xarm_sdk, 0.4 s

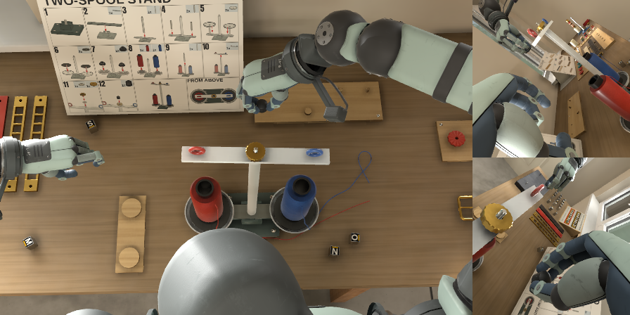R 451 -14 1158, 0 0 -100, 7 100 0, 9, tips 14 28 104, 20 49 105, 4 51 105, -8 37 47. L 382 280 1072, 9 -42 -91, -19 89 -42, 23, tips 14 -14 91, 14 -64 91, 5 -36 62, -8 -34 55. Base. Camera 77 30 1935, 35 0 -94, -3 -100 -1
right.set_servo_cartesian([450.6, -13.6, 1158.2, -179.9, -0.1, 176.2])
right.set_gripper_position(99)
right.move_thumb(13.8, 27.8, 104.1)
right.move_index(19.7, 49.2, 105.1)
right.move_middle(4.4, 50.5, 105.4)
right.move_ring(-8.3, 36.5, 46.9)
left.set_servo_cartesian([382.2, 280.5, 1071.6, -154.9, 0.1, -168.1])
left.set_gripper_position(244)
left.move_thumb(13.6, -14.3, 90.5)
left.move_index(13.6, -63.9, 91.4)
left.move_middle(5.2, -36.2, 62.1)
left.move_ring(-8.2, -33.9, 55.2)
base.move(0.0, 0.0, 0.0)

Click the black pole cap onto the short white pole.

right.set_servo_cartesian([379.4, -2.0, 1206.9, -179.9, -0.3, 188.4])
right.set_gripper_position(0)
right.move_thumb(15.3, 46.5, 97.0)
right.move_index(18.0, 39.7, 101.7)
right.move_middle(4.4, 39.5, 100.4)
right.move_ring(-8.3, 36.6, 46.9)
left.set_servo_cartesian([382.0, 280.3, 1071.9, -154.9, 0.1, -168.1])
left.set_gripper_position(248)
left.move_thumb(13.5, -14.4, 90.5)
left.move_index(13.2, -64.0, 91.8)
left.move_middle(5.2, -36.2, 62.2)
left.move_ring(-8.2, -33.9, 55.3)
base.move(0.0, 0.1, 0.0)
